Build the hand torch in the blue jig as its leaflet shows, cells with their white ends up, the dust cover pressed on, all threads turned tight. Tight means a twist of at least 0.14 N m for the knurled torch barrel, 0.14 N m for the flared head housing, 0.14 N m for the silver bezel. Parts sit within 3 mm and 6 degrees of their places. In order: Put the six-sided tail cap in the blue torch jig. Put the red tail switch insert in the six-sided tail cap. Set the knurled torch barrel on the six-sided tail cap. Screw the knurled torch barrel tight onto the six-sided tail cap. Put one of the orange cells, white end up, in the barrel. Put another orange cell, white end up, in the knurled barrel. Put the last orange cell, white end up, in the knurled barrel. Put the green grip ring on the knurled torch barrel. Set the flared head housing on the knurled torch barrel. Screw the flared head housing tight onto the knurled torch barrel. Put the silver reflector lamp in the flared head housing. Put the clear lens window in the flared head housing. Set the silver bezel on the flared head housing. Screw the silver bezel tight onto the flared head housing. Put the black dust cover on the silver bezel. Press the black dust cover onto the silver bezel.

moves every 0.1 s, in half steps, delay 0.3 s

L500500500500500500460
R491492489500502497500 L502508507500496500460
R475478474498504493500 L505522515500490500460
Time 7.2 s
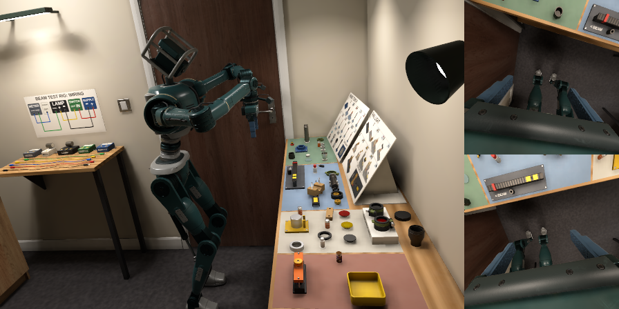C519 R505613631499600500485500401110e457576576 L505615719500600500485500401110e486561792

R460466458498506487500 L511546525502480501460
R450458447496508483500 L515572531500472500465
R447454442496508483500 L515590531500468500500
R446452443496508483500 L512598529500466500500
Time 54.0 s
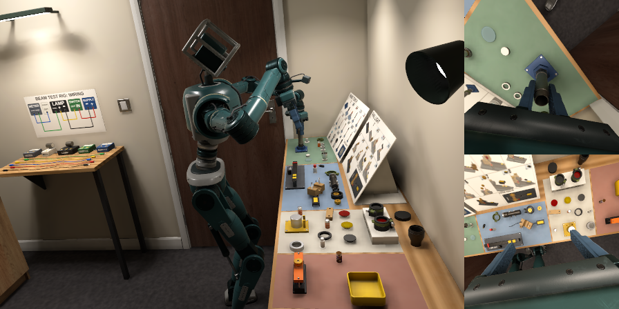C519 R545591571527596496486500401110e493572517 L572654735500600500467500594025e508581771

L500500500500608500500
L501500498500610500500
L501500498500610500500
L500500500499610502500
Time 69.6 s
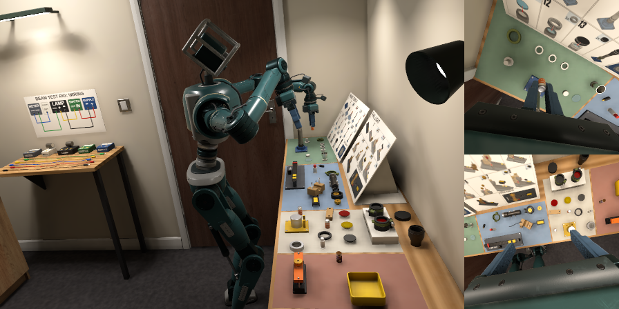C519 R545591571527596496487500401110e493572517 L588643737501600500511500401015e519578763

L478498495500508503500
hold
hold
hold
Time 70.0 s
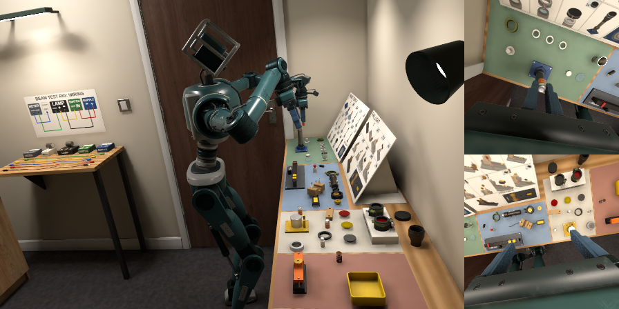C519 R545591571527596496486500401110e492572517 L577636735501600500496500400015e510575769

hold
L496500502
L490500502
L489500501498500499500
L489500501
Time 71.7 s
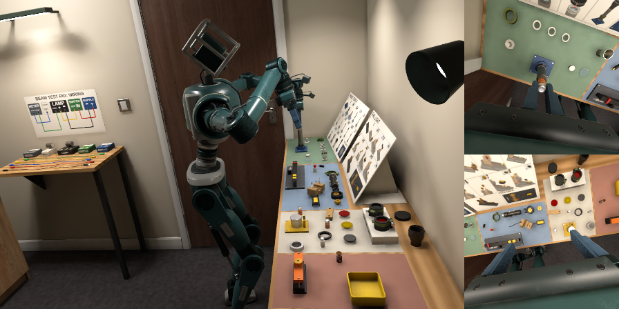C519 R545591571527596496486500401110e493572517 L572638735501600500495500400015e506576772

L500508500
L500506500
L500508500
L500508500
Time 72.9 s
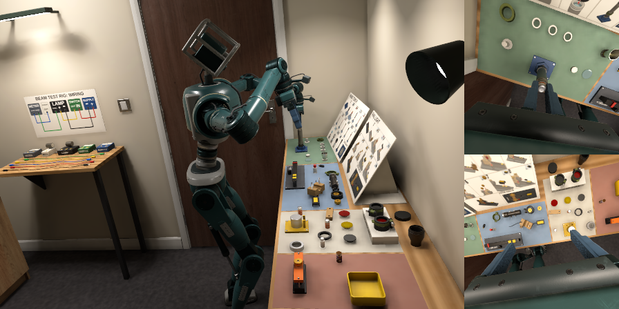C519 R545591571527596496486500401110e493572517 L572644735500600500495500400015e506578772

hold
hold
hold
hold
L501488490502502501509e507490495
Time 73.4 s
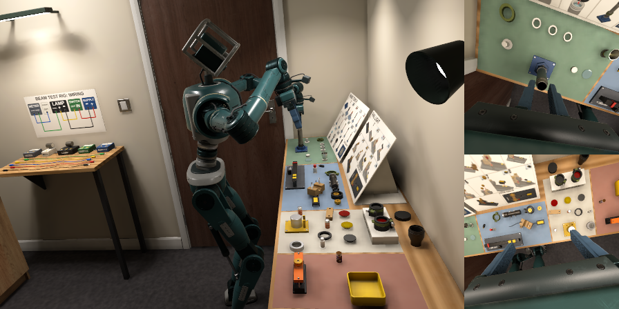C519 R545591571527596496486500401110e493572517 L572644735501600500495500400027e506578772

L501476474502506501500e512484492
L500478442500512500500e524486484
L497486414500518500500
L499492397500520500500
L500498392500522500500
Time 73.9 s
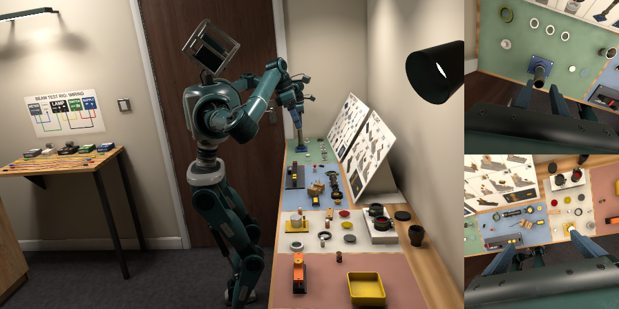C519 R545591571527596496486500401110e493572517 L572641733500600500493500400036e508576771

L498504391500522500500
L498506391499522502500
L500506389499522502500e558494434
L500506389500522500500e554498433
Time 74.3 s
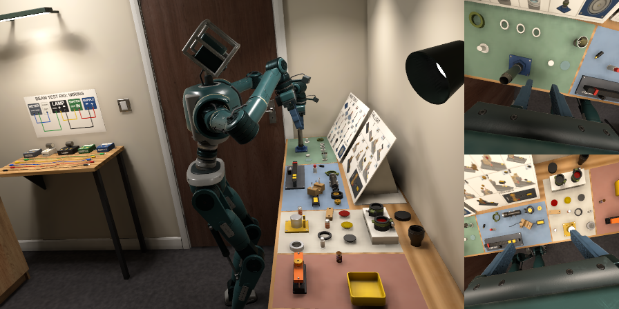C519 R545591571527596496486500401110e493572517 L571639712500600501479501402036e518575764

L500508392498522499500e552506426
L500512392498520499500e548506422
L498514391500520500500e544504414
L498514391500522500500
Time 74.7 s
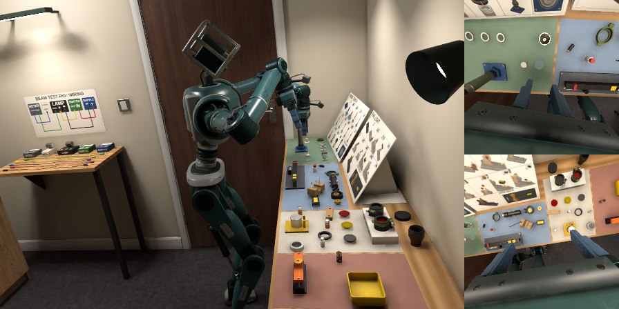C519 R545591571527596496486500401110e493572517 L571640687500600501462501407036e531574750

L500516392498522499500
L500518392498522499500
L498524394500522500500
L499528399500522500500
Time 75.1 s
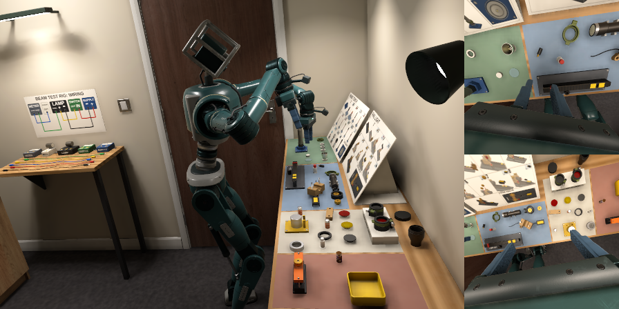C519 R545591571527596496486500401110e493573517 L571643664500600501448501415036e540576731

L499532421498518499500
L500534445498512499500
L499522473498506499500
L501508493
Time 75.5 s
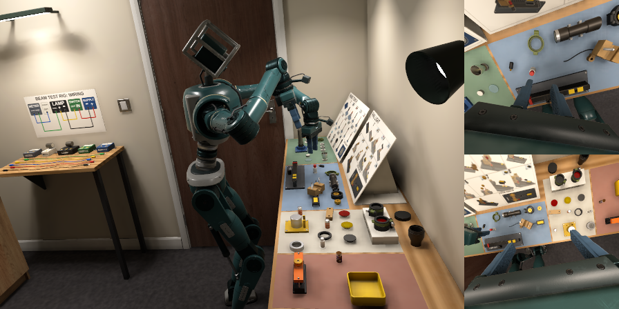C519 R545591571527596496486500401110e493573517 L570648640499600501435500424036e545580710

hold
hold
hold
hold
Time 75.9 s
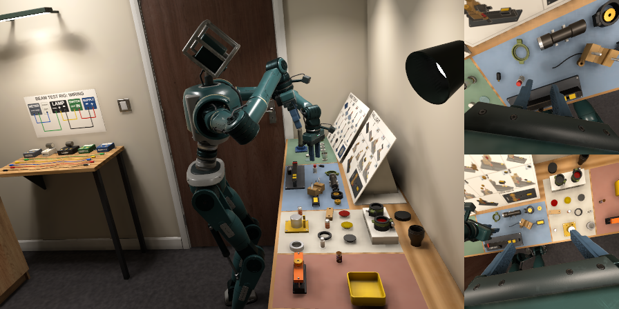C519 R545591571527596496487500401110e493573517 L570653633500600500430500428036e545583702

B500499498
B498495494
B496488487
B495482480
B493477473
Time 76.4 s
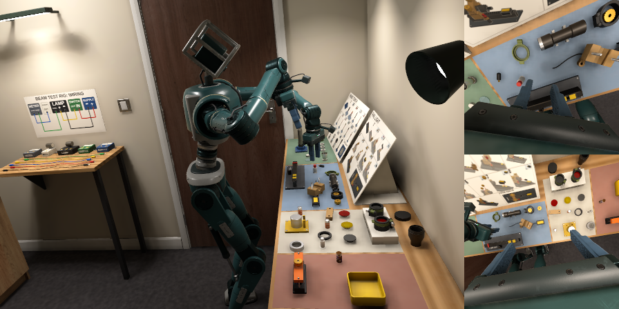C519 R545591571527596496486500401110e493573517 L570653633500600500430500428036e545583702

B492473468
B490470464
B489467461
B489466459
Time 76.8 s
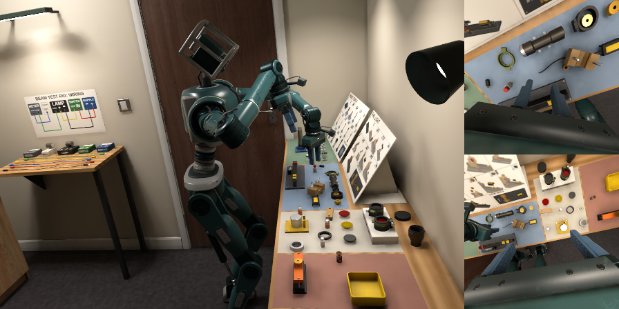C519 R538591558527596495481500402110e483573508 L567653619500600500426500432036e546583690

B489465459
B489466460
B489467462
B490470465
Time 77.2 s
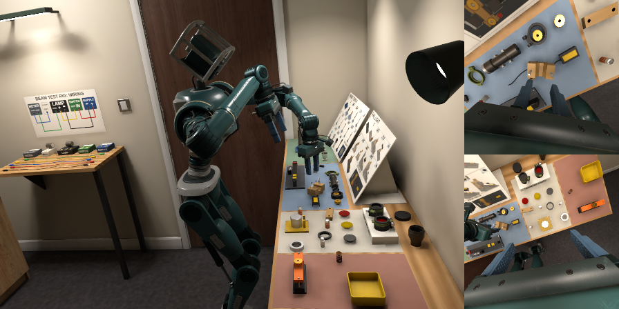C519 R522591535526596492469500405110e462573492 L558653592500600500419500442036e545583665

B492474469
B494479474
B495484480
B497489487
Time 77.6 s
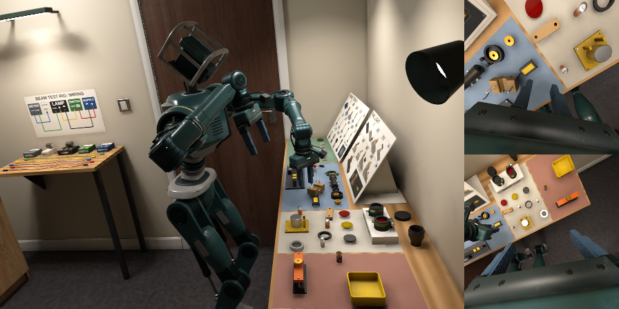C519 R503591514525596489458500409110e438573478 L546653566500600500413500451036e541583640

hold
hold
hold
hold
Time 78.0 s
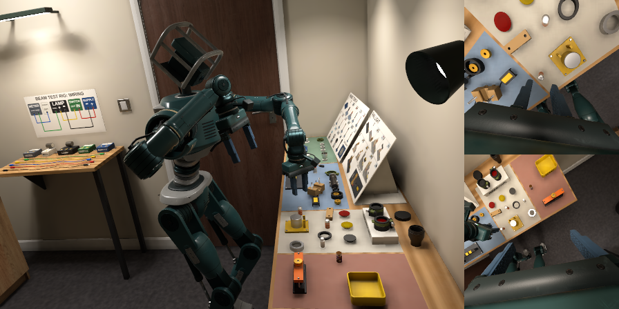C519 R493591503524596487453500412110e425573472 L538653553500600500410501457036e539583627

hold
hold
hold
L503526500
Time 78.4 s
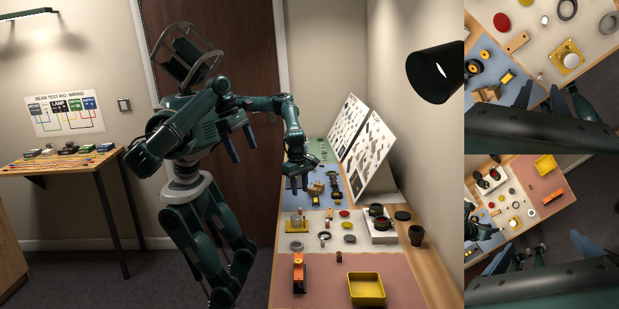C519 R493591504524596487453500412110e425573472 L538653553500600500410500457036e539583627

L505552497
L505564497
L503558500
L500536500
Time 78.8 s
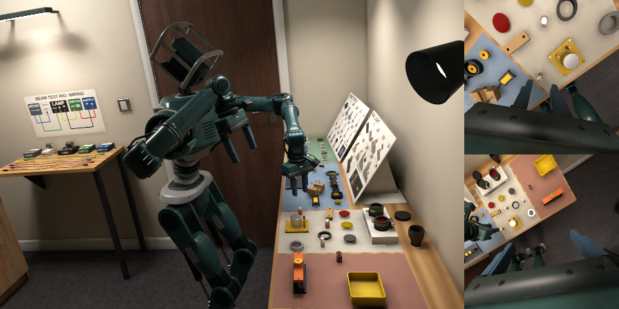C519 R493591503524596487453500412110e425573472 L538655553500600500410500457036e538585627

hold
hold
hold
hold
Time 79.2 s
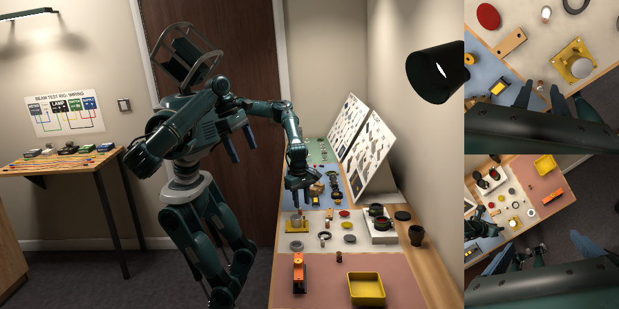C519 R493591503524596487453500412110e425573471 L539667552500600500410500457036e537591625

L494510513499498502500
L489522522
L492526519
L496522507
L497514500
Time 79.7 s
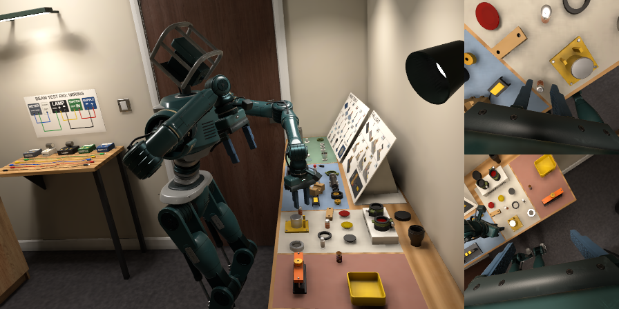C519 R493591503524596487453500412110e425573471 L539667553500600500410500457036e537591626

hold
hold
L502500501500500500473
hold
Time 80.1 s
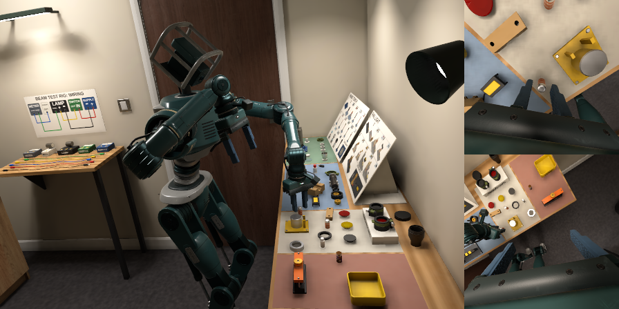C519 R493591503524596487453500412110e425573471 L537672556500600499410499456036e538594628

L500500500
hold
hold
hold
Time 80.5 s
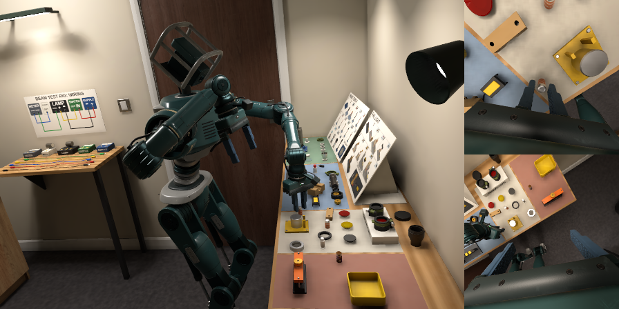C519 R493591503524596487453500412110e425573471 L538672556500600499410499456021e538594628

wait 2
L500472506500496500504
L503444515501490498500
L511430543501482498500
L517430572502474501500
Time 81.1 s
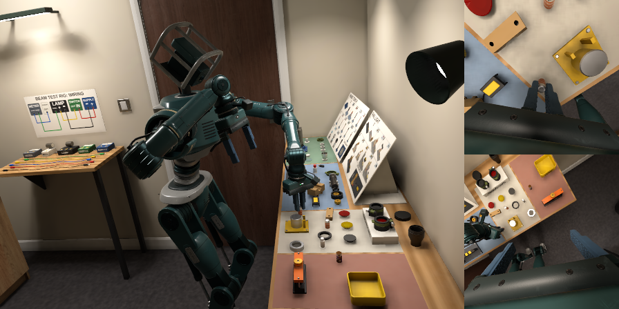C519 R493591503524596487453500412110e425573471 L537672556499600500410499456015e538594628

L522438595500472503500
L523448606502470501500
L522458610502470501500
L522464613502470501500
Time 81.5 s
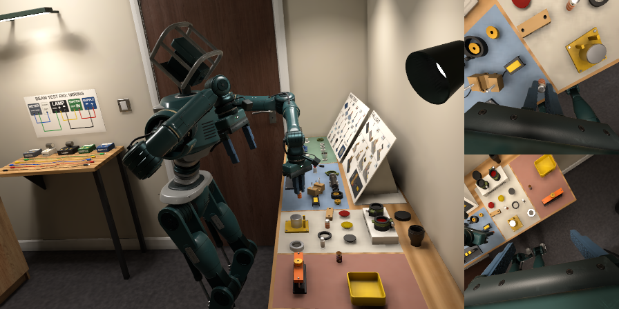C519 R493591503524596487453500412110e425573471 L540657567500600500418500443015e542585638

L525470616500470500500
L527474617500470500500e479478611
L524476617502470501500
L524478617502470501500
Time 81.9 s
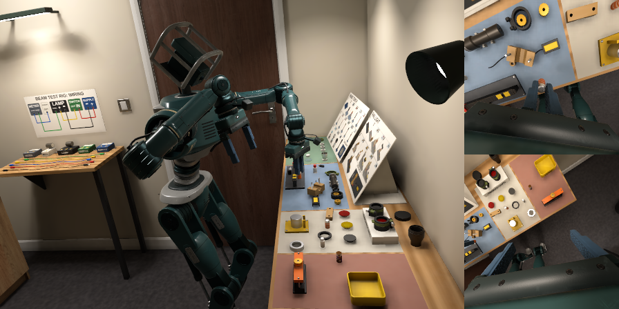C519 R493591503524596487453500412110e425573471 L545648591500600500433500426015e544579662

L527480617502470501500
L527482617502470501500
L525484616502470501500
L524486617500470500500e436498582
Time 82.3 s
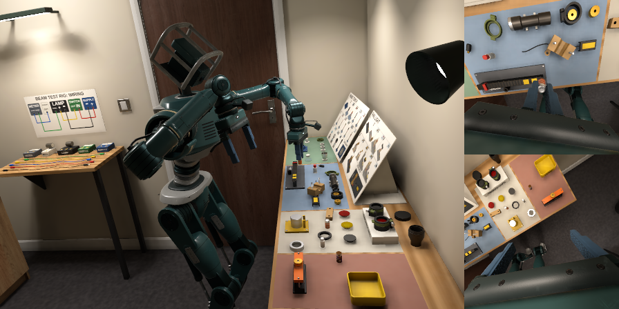C519 R493591503524596487453500412110e425573472 L551643617500600500451500413015e538575687

L524486617501470498500
L525488616503470500500
L527490617502470501500
L527490617500470500500
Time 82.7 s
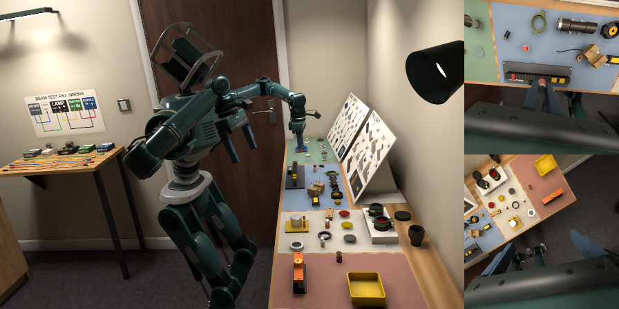C519 R493591503524596487453500412110e425573471 L556639642500600499472499404015e525575708

L527490617501470498500
L527490617503472500500
L525494616502472501500
L524494617500470500500
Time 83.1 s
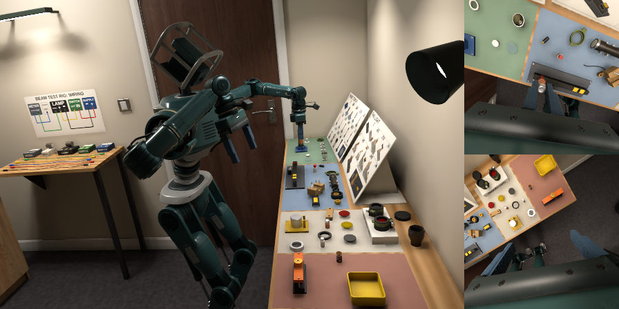C519 R493591503524596487453500412110e425573471 L562637668500600499495499400015e510578721

L525494619501470498500
L525496619503470500500
L525498616502470501500
L526500614500470500500
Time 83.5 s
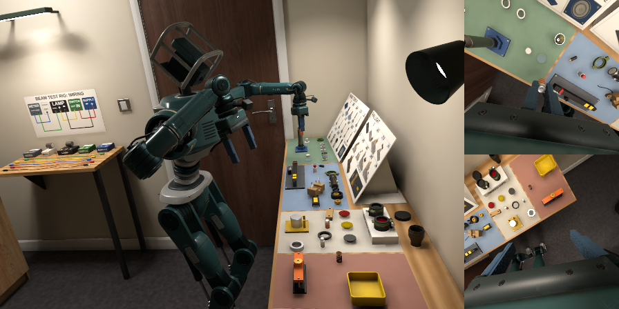C519 R493591503524596487453500412110e425573471 L568635694500600499517499401015e500580726

L526500614501472498500
L525502610501472498500
L521508586503478500500
L515510560503484500500
